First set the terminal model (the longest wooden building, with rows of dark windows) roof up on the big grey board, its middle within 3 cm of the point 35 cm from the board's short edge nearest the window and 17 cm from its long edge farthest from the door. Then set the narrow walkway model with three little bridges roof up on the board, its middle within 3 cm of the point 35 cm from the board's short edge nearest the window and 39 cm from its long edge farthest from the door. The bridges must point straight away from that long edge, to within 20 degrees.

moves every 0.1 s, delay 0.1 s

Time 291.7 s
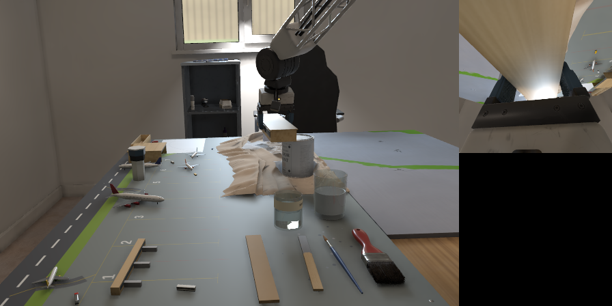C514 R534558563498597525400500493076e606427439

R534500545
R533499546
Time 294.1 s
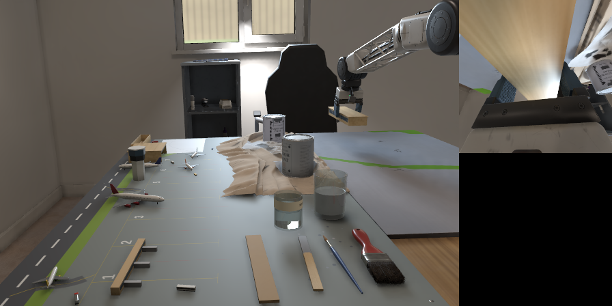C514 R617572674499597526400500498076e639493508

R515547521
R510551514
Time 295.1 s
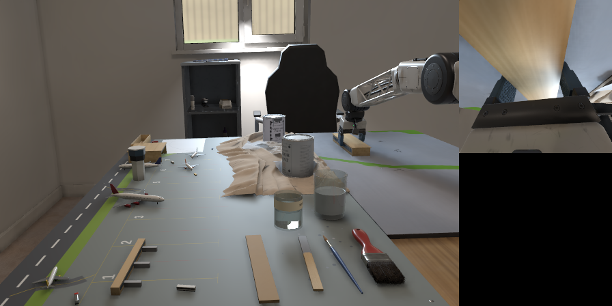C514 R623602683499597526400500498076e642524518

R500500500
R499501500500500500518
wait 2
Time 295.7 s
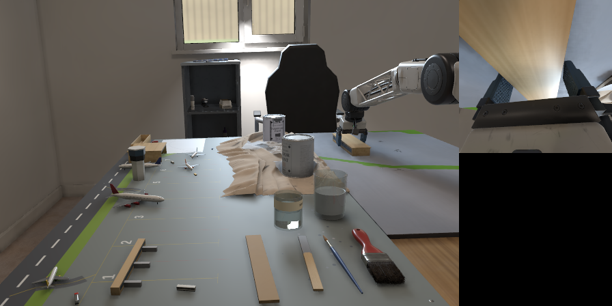C514 R623602683499597526400500498094e642524518

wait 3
R501494500
R500486500
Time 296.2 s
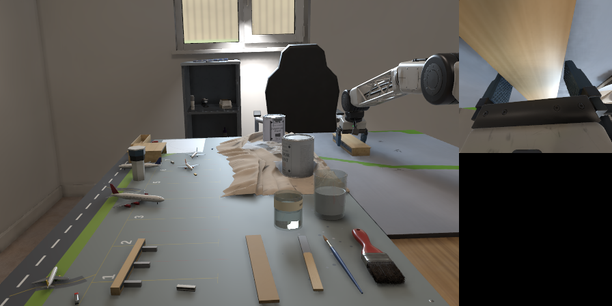C514 R623602683499597526400500498094e642524518

R499472499
R498462497
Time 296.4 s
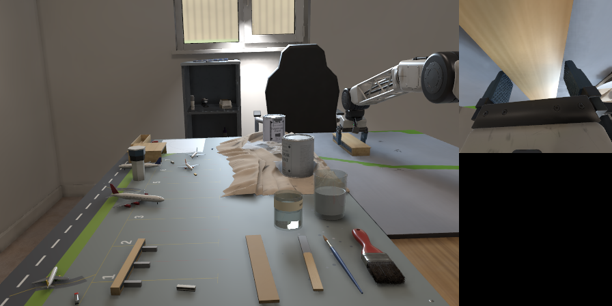C514 R623600683499597526400500498094e642522517

R495451492
R490449486
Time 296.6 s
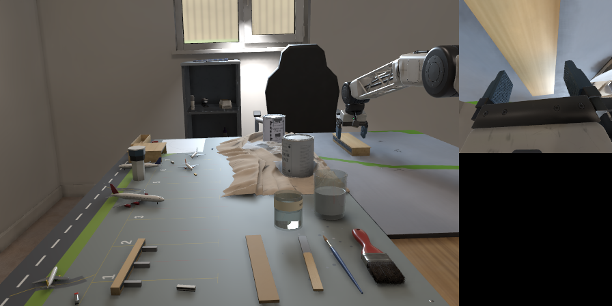C514 R622589682499596526400500498094e642513515

R484453478
R480461471
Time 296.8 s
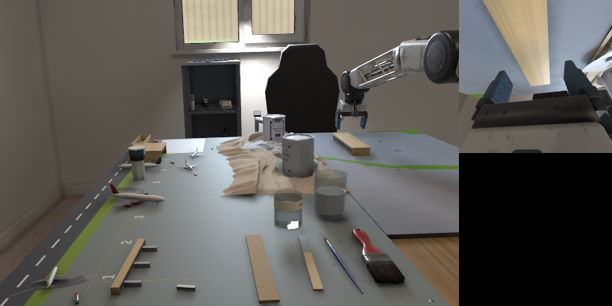C514 R620579679499596527400500498094e640502511

R476469465
R474475463
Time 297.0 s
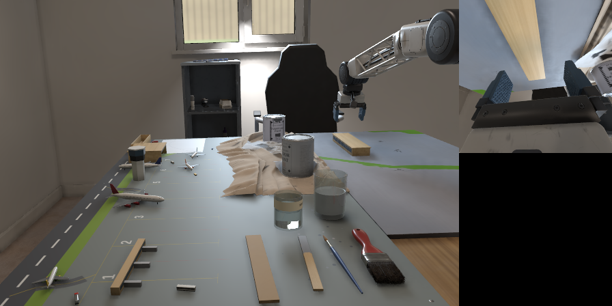C514 R617573674499596526400500498094e639495509

R472481460499500500500
R470485456e487450471
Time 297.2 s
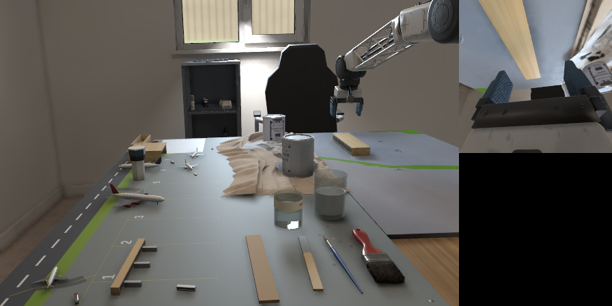C514 R610566664499596527400500498094e635478499

R468489454499501500500e486453471
R469492454498501500500
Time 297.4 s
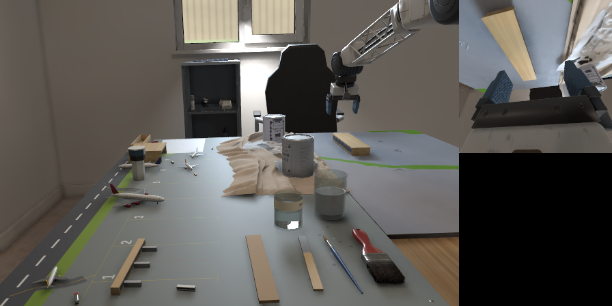C514 R603563654499597526400500498094e632467493

R468496454
R468498454
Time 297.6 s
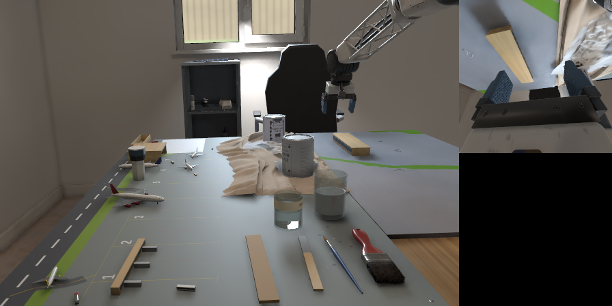C514 R598562647499597525400500499094e631464490

R467499453499500500500
R468500453498500500500
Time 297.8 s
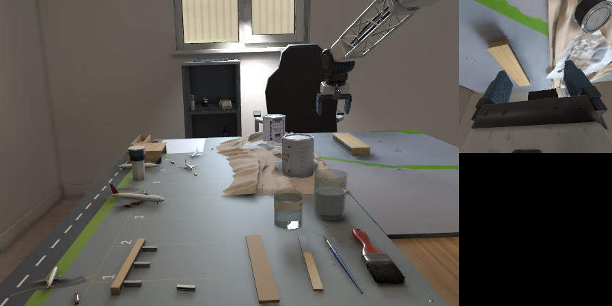C514 R589562635499597525400500499094e626454480

R468499453
R468500453498500500500
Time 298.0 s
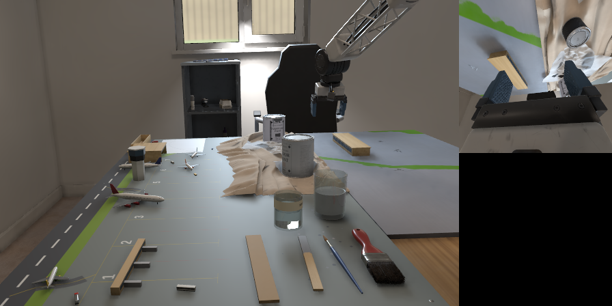C514 R584562627499597524400500499094e625451477

R467500453
R468501454498501500500
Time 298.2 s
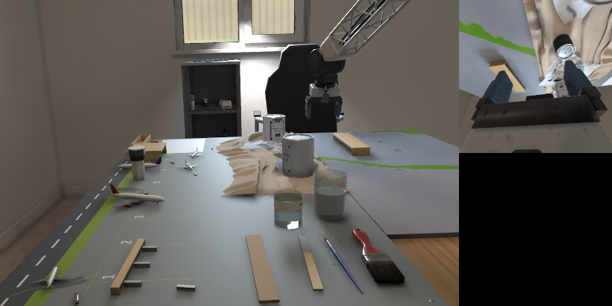C514 R577561617499597523400500499094e622446471

R468500454
R468499454
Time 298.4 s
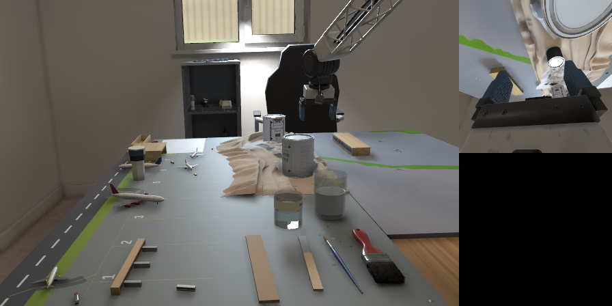C514 R568562605500598522400500500094e618439463

R468500453498500500500
R467500453
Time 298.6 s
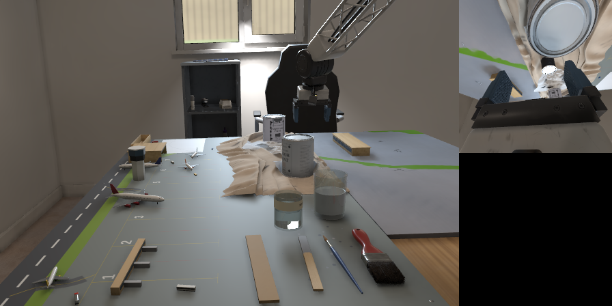C514 R562562595500598522400500500094e615436457

R468500454498500500500
R468500453
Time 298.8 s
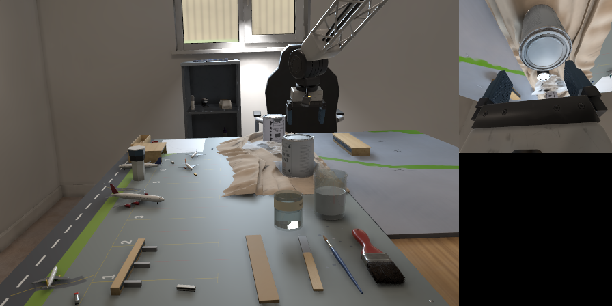C514 R556562587500598521400500500094e614434455

R468500453498501500500
R468499454
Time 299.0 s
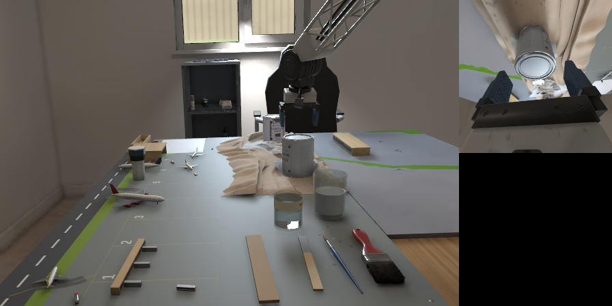C514 R548562575500598520400500500094e610430446

R468500454498500500500
R467500453
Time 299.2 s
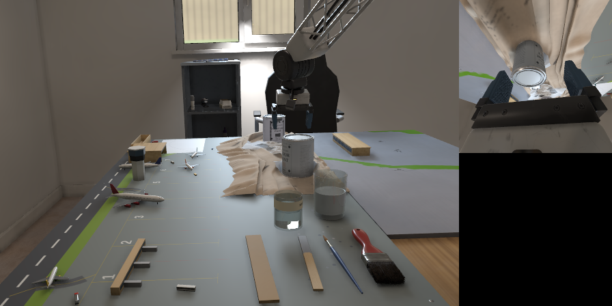C514 R541562565500598519400500501094e608427441

R468501453498500500500
R468499454
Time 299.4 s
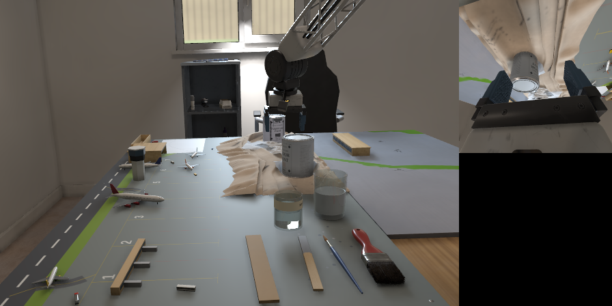C514 R534562555500598518400500500094e605425436

R468500453498501500500
R467499453
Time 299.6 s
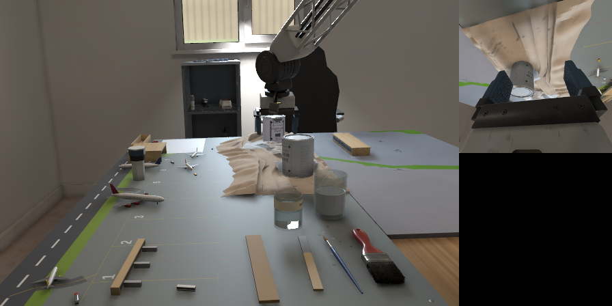C514 R529562548500599517400500500094e604425434

R468501453
R468500454498500500500
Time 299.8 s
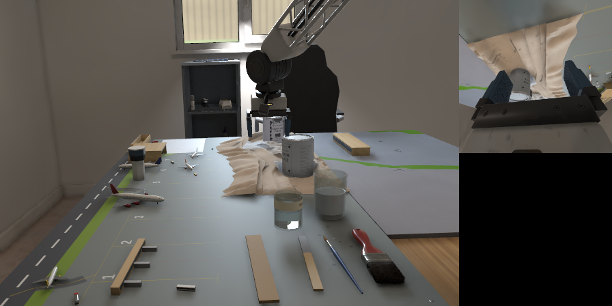C514 R520562535500599516400500501094e600422426

R468500454
R468501453498500500500
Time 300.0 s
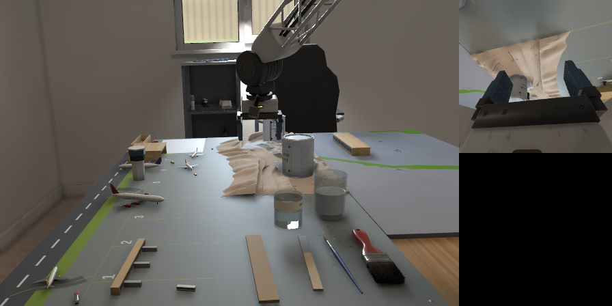C514 R513561525500599515400500501094e598421422

R468500453
R467499454499501500500
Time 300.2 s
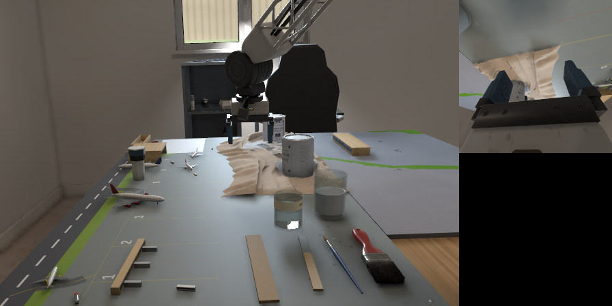C514 R508562518500599514400500501094e597421420

R467500454498501500500
R468500453
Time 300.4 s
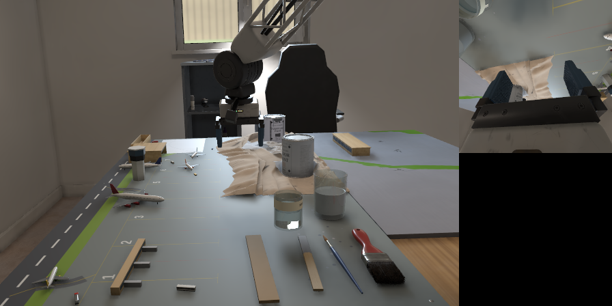C514 R499562505501599514400500502094e592420413

R468500453
R468500453499500500500
